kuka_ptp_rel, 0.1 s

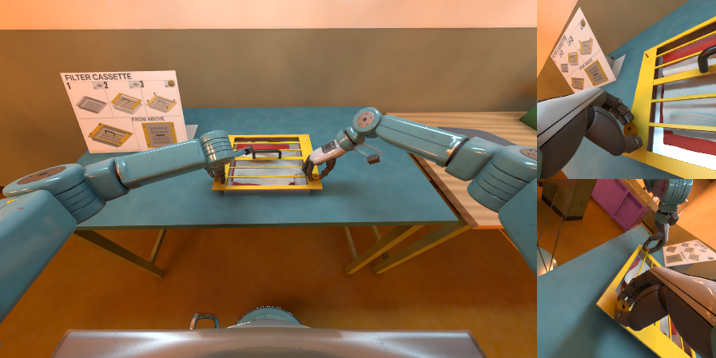R joints 82 36 -88 68 117 -63 -69, 541 -164 57, 0 1 -100, -1 100 1, 16, tips 15 31 124, 25 63 126, 6 62 125. L joints 73 29 -81 97 35 -101 106, 538 174 56, 0 -1 -100, -74 -68 1, 32, tips 16 -22 124, 24 -69 126, 6 -70 125. Torso joints 329. Base. Head 0 50. Camera 138 0 520, 64 0 -77, 0 -100 0

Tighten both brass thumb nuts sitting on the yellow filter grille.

R: PTP_REL {A1 -0.03, A2 -0.02, A3 0.03, A4 -0.11, A5 0.04, A6 -0.04, A7 -0.10}
R: GRIP(1.3)
L: PTP_REL {A1 0.04, A2 -0.13, A3 -0.11, A4 -0.02, A5 -0.19, A6 -0.19, A7 0.20}
L: GRIP(29.7)
